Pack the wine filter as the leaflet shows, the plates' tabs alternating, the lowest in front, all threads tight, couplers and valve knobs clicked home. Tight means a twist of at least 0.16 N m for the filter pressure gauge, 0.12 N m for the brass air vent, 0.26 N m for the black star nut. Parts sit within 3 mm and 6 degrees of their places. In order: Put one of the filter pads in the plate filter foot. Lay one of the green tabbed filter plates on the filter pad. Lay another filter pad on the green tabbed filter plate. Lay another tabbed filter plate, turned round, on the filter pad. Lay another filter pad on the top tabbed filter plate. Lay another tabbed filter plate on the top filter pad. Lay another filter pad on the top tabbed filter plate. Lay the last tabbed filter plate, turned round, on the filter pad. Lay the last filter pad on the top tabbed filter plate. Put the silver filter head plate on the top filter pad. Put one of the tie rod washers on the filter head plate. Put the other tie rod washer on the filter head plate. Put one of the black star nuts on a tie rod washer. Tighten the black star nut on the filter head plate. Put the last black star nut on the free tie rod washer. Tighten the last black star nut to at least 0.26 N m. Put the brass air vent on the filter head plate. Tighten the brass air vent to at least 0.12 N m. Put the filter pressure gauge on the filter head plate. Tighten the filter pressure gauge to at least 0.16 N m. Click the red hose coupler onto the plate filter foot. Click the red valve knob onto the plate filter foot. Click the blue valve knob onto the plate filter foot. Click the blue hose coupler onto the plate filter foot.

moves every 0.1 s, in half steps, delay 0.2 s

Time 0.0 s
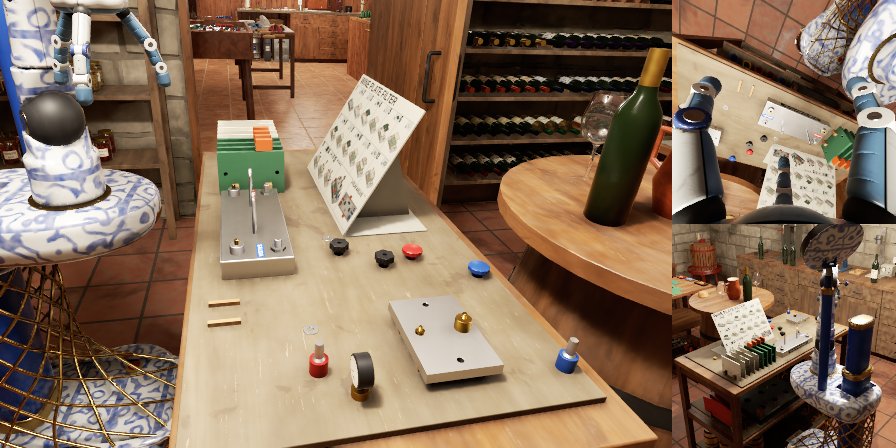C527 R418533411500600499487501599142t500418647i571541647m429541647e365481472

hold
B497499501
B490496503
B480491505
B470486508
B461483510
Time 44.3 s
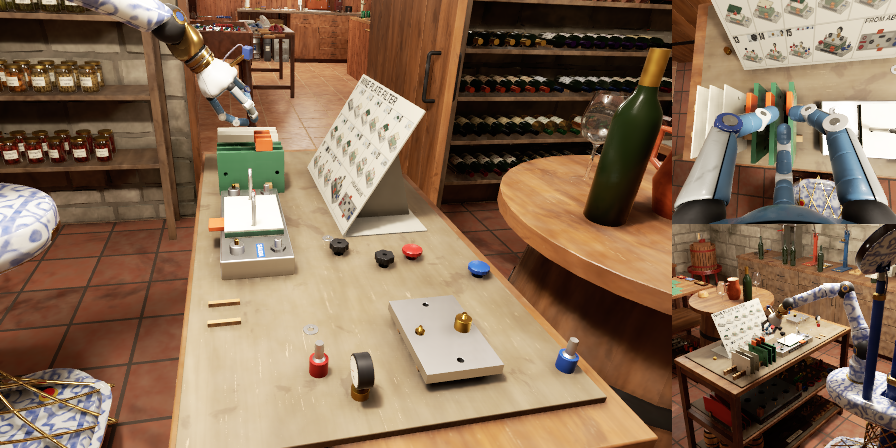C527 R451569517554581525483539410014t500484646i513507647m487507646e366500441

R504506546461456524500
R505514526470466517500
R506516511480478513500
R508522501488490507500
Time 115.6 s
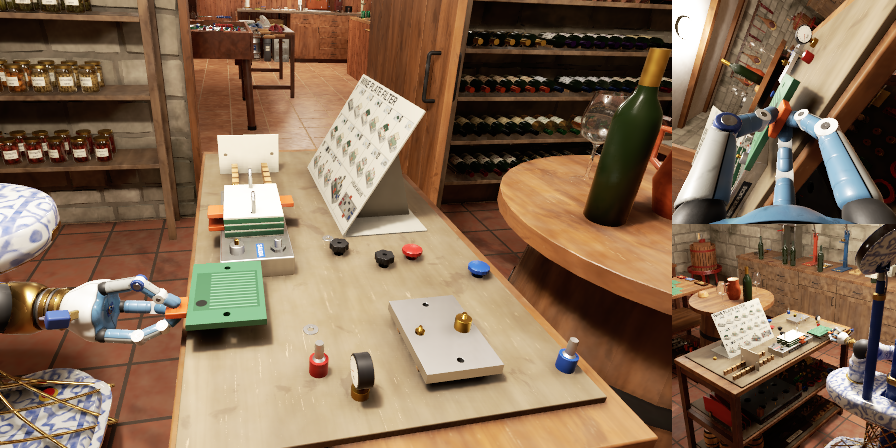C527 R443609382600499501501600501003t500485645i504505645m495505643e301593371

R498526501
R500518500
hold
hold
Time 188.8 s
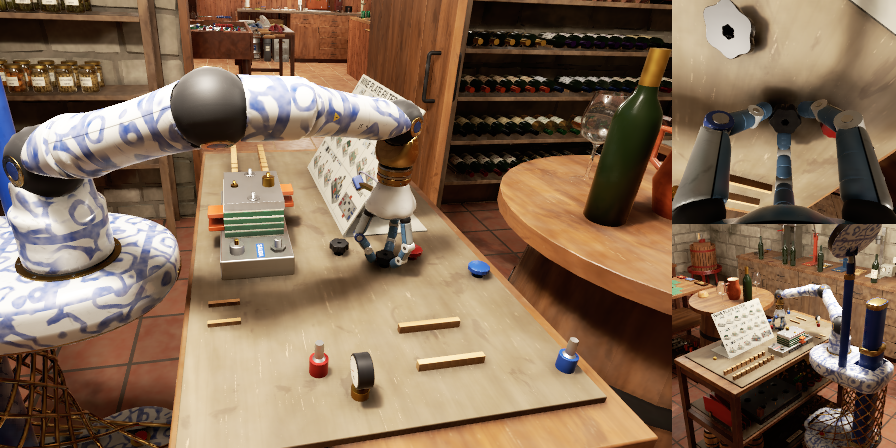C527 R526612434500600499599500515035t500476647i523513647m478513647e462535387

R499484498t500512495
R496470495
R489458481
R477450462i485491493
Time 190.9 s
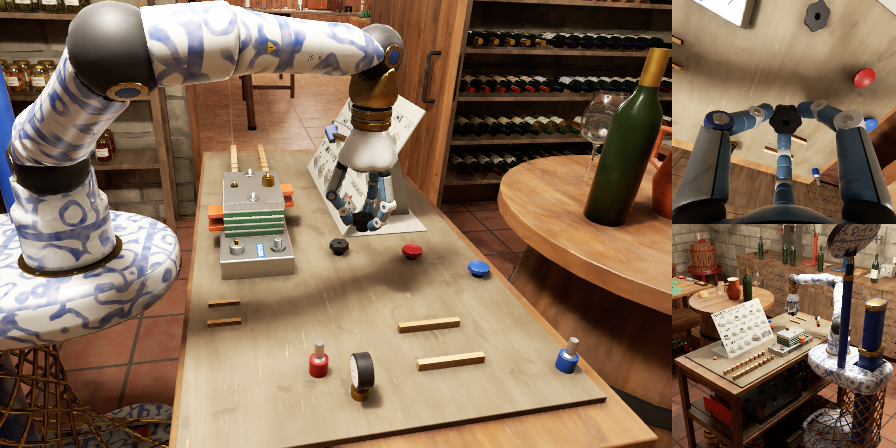C527 R512583416500600500599500515032t500478646i522513646m479513646e441519376

B500548500
B500553500
B500556501
B500559501
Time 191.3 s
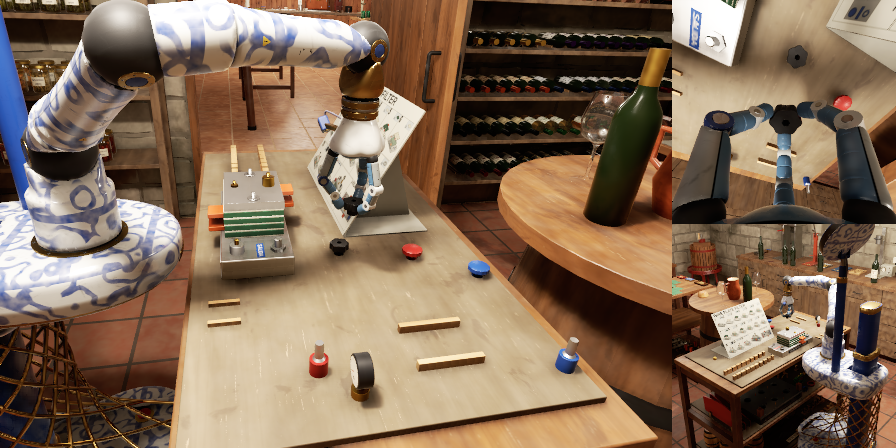C527 R508583432500600500599500515032t500478646i522513646m479513646e438519392

B500560500
B500561500
B500559500
B500557500
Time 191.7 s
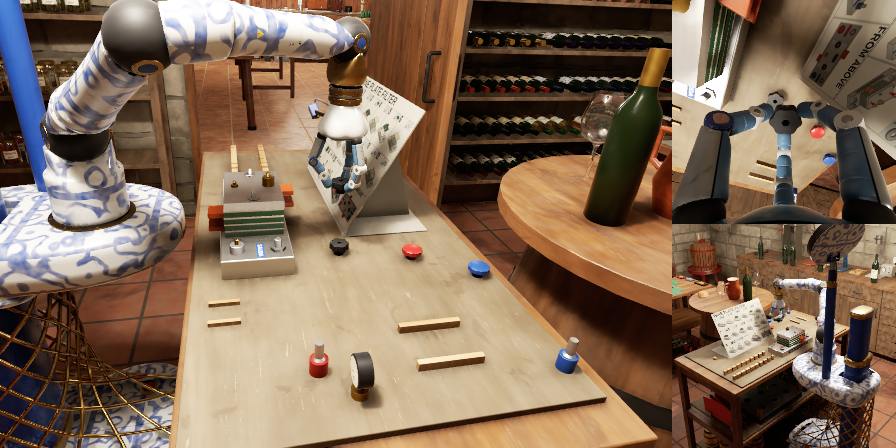C527 R503583456500600500599500515032t500478646i522513646m479513646e432519416

B500553500
B500549501
B500543501
B500536500
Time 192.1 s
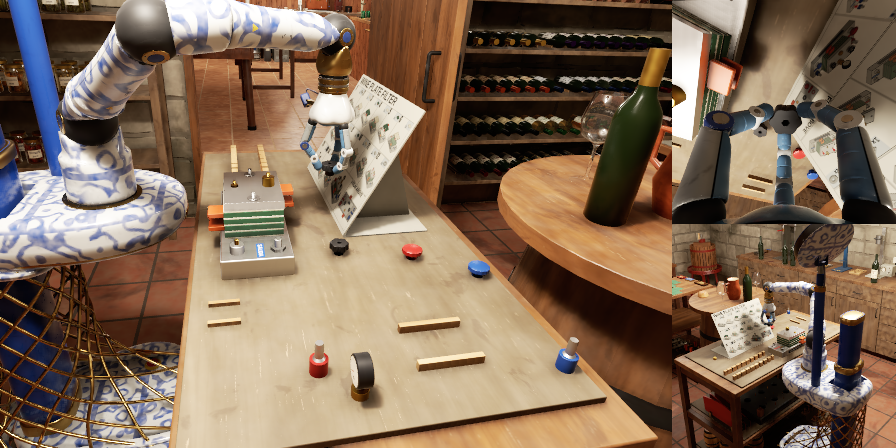C527 R498583479500600500599500515032t500478646i522513646m479513646e427519439

B500528500
B500520500
B500512500
hold
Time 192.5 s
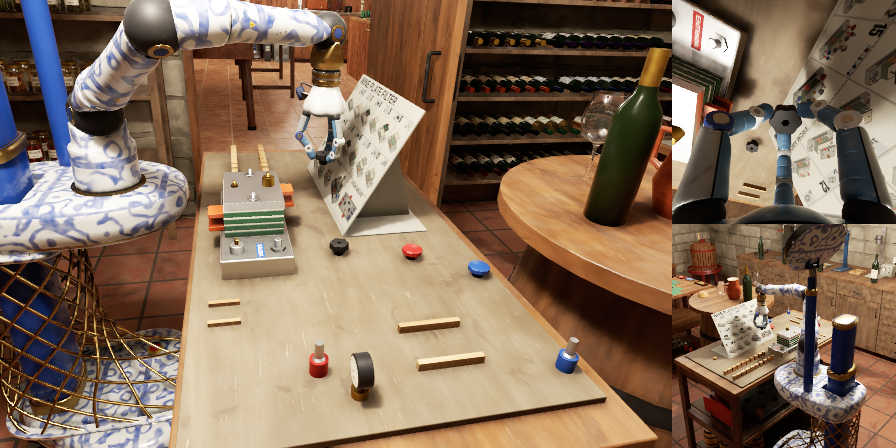C527 R494583494500600500599500516032t500478646i522513646m479513646e424519454

hold
hold
hold
R484494492500492500500
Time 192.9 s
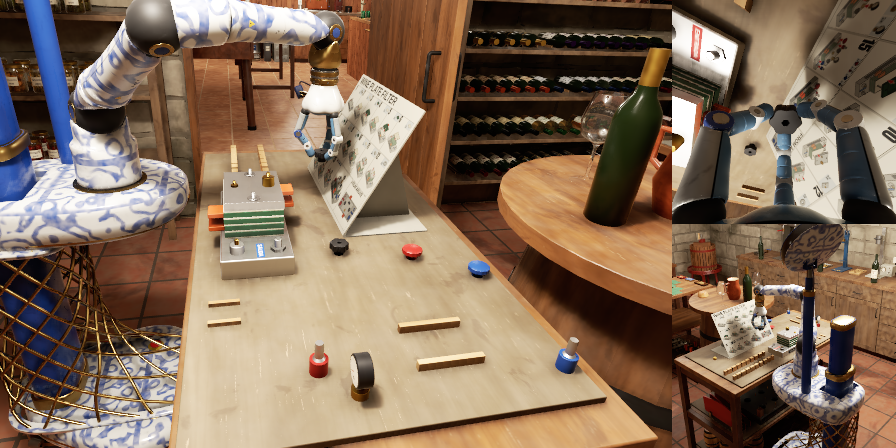C527 R494583497500600500599500516032t500478646i522513646m479513646e423519457

R467490479500482500500
R447484465500470500500
R434480457500462500500e436488453
R418476446500454500500e420492445
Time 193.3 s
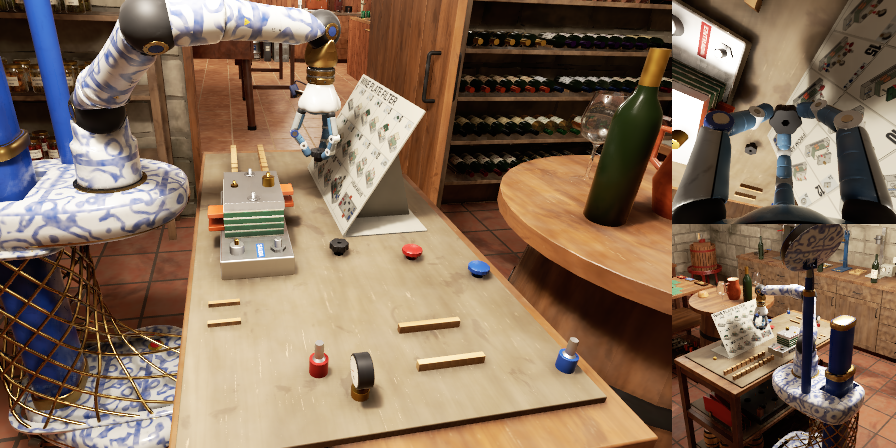C527 R490582495500600500598500521032t500478646i522513646m479513646e420517455

R409476441500448500500e410498442
R409476441501446502500e410504445
R416476443501446502500e416512450
R429480451501452502500e429518461
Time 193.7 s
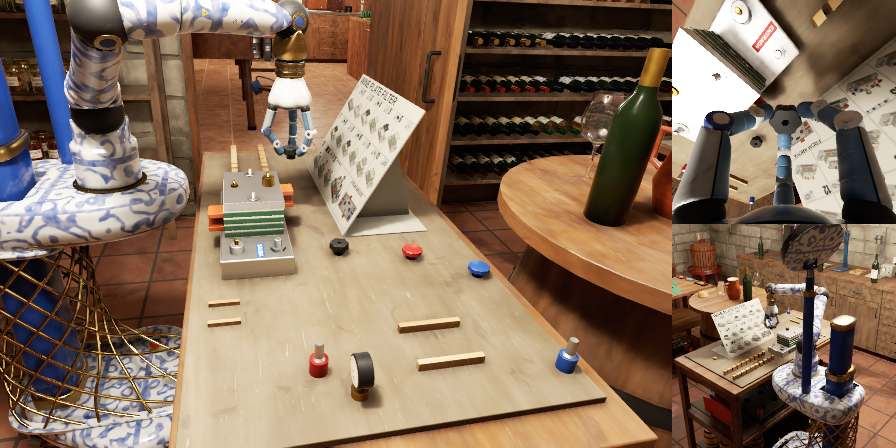C527 R474578485501600500586499551032t500478646i522512646m479513646e404515444

R444486462500460503500t500511496i484491493e446518470
R466498478500474503500e471516481
R484510489500486503500
hold
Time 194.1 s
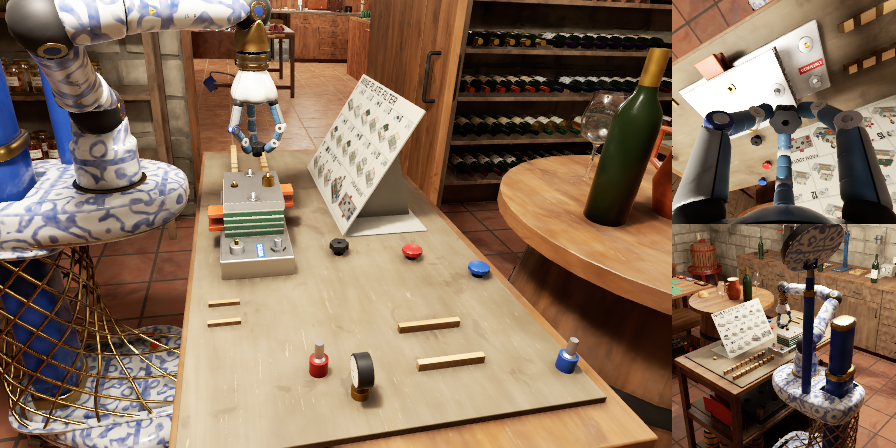C527 R459574475501600500564499577032t500478646i522512646m479513646e388518435

hold
hold
R496514501499500498500
R494528502496498498500
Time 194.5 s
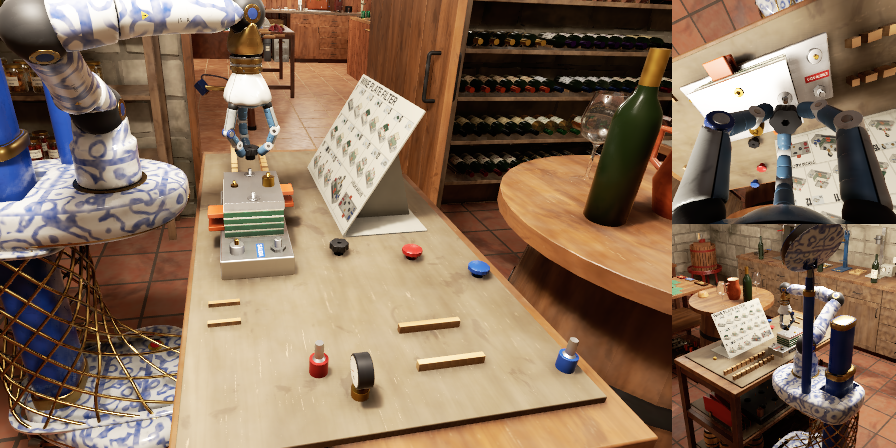C527 R457575473500600500559500581032t500477646i522512646m479513646e387520434

R496528501
R498520501499500498500
R500516500
R500512500
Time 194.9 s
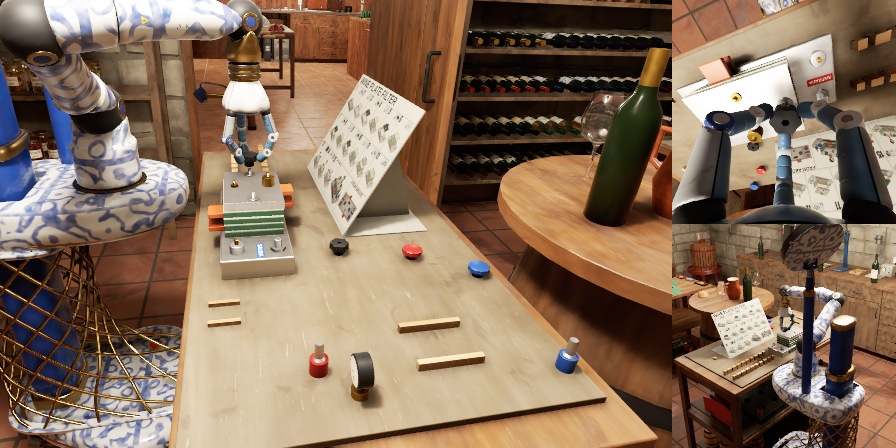C527 R457579473501600498558501581032t500477646i522512646m479513646e386520433

R500506500
hold
hold
R497500500500524500500
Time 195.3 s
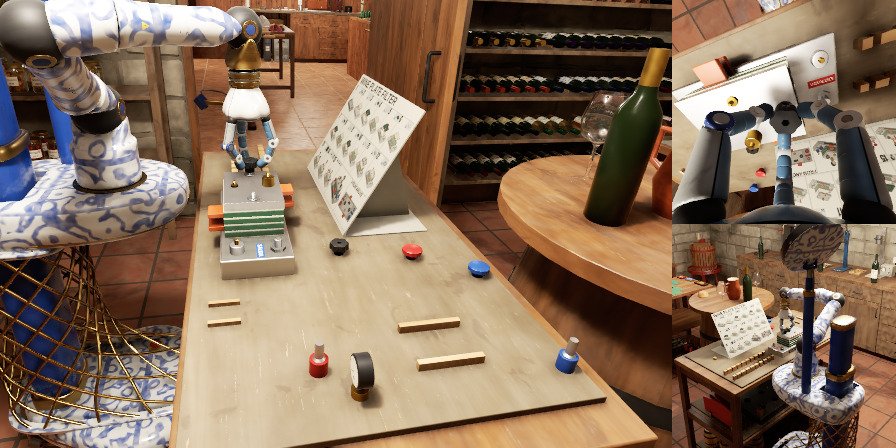C527 R457582474501600498558500581032t500478646i522513646m479513646e386521433

R497500500500550500500e494480512
R498500501500580500500
R498500501500600500500i483491492
R498500501500612500500e490448540
